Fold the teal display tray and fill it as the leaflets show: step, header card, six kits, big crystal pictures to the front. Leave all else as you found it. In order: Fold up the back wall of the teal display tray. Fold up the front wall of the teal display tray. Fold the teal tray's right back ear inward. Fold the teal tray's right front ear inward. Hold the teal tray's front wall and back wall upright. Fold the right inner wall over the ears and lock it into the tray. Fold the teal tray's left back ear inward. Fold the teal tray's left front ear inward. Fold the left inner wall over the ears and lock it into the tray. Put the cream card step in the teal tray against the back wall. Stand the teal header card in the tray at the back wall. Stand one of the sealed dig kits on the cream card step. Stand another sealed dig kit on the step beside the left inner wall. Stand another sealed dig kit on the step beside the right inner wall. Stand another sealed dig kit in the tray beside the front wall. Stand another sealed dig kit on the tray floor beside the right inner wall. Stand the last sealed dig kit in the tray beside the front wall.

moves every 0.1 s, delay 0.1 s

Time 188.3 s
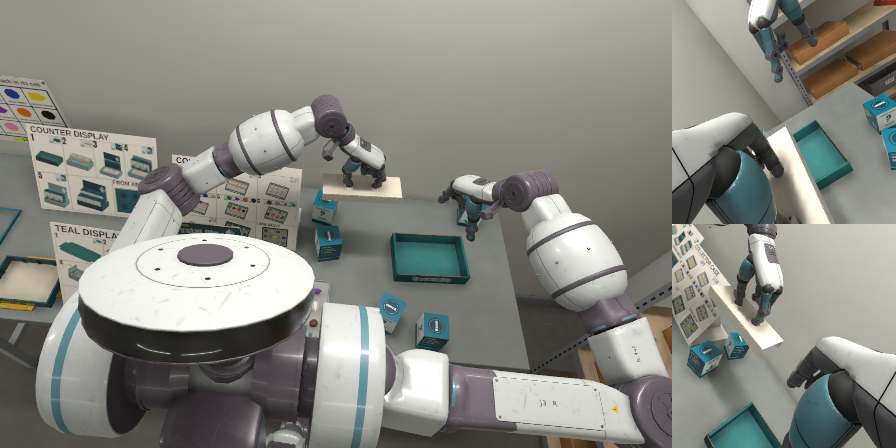C555 R601713413501600500457500590078t521489653i522621655m509554593e645672282 L541727446501600500400501500032t521479653i521406654m508445583e415712417

L502501500500500501500 B500476500
B500473500
B500469500
B500467500
B500464500
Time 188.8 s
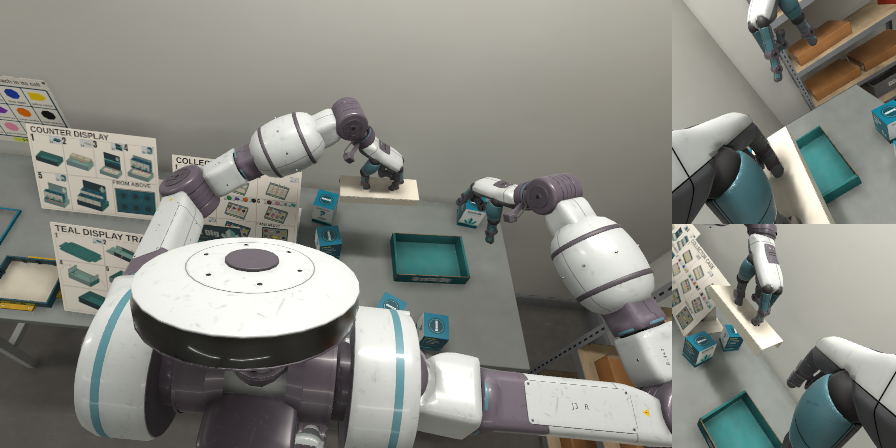C555 R615713412500600500457500590078t521489653i522621655m509554593e657672281 L555727445500600500400500500032t521479653i521406654m508445583e427711417

B500462500
B500460500
B500459500
B500459500
B500459500
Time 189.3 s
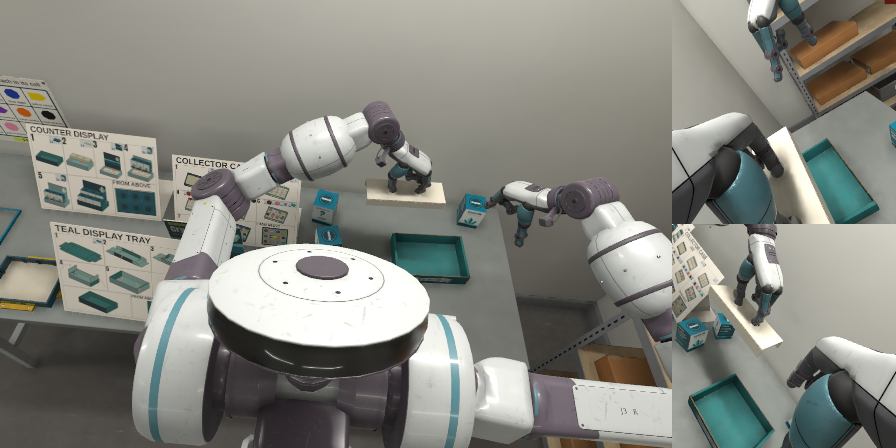C555 R635714410500600500457500590078t521489653i522621655m509554593e677672280 L575727444500600500400500500032t521479653i521406654m508445583e447711415

B500460500
B500461500
B500463500
B500465499
B500467499
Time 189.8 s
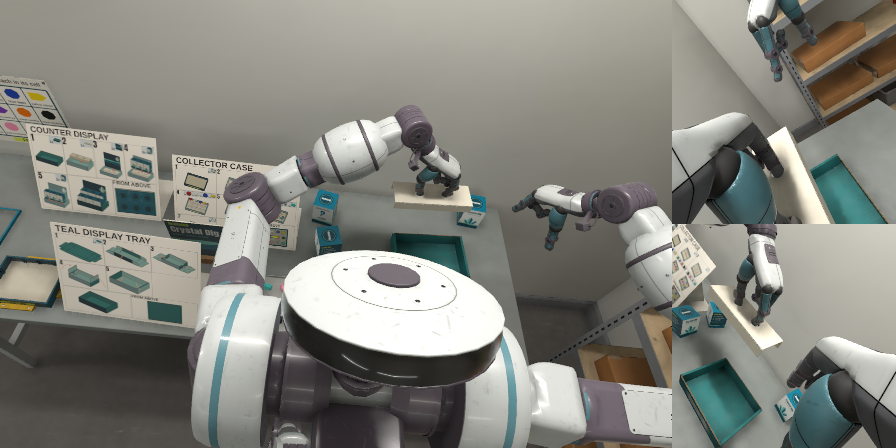C555 R655714409500600500457500590078t521489653i522621655m509554593e696672278 L594727442500600500400500500032t521479653i521406654m508445583e466711414

B500470500
B500474501
B500478500
B500482500
B500486500
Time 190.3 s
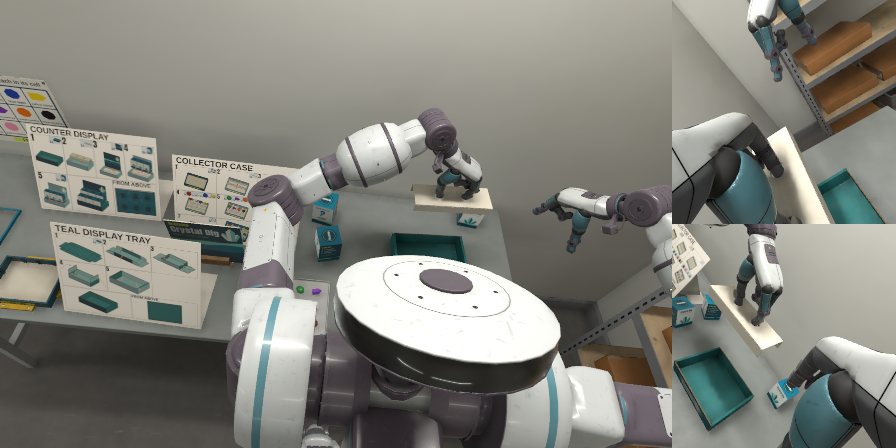C555 R669714408500600500457500590078t521489653i522621655m509554593e711672277 L608727441500600500400500500032t521479653i521406654m508445583e481711413

B500490500
hold
hold
hold
hold
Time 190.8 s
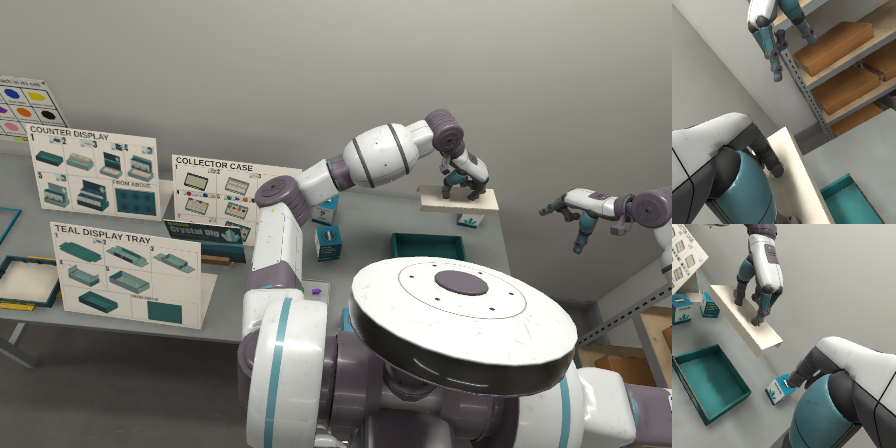C555 R672714408500600500457500590078t521489653i522621655m509554593e715672277 L612727441500600500400500500032t521479653i521406654m508445583e485711412

hold
hold
L502524500
L501548500
L500565499
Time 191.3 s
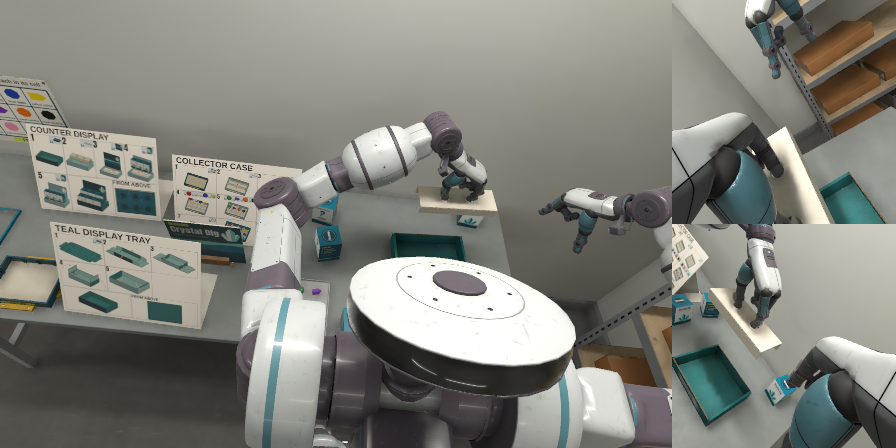C555 R672713407500600500457500590078t521489653i522621655m509554593e715672277 L612732441500600500400500500032t521479653i521406654m508445583e485712412

L500561500
L501560499
L501562498e496527486
L501560498
L501555499
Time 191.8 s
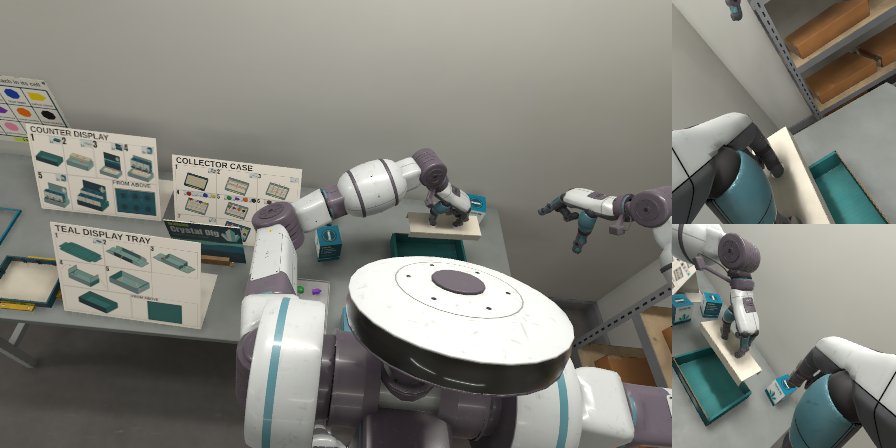C555 R672714408500600500457500590078t521489653i522621655m509554593e715672277 L612764440500600500400500500032t521479653i521406654m508445583e483729405

L500547500
L500536500
L500519500
hold
L500500500
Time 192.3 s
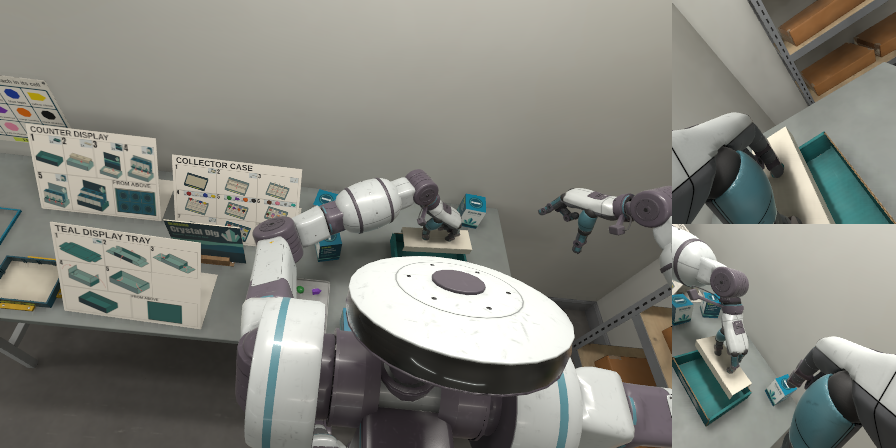C555 R671714408500600500457500590078t521489653i522621655m509554593e715672277 L612782440500600500400500500032t521479653i521406654m508445583e483738400

hold
hold
L500510501501499493500
L499519503501499486500
L497527503500499483500
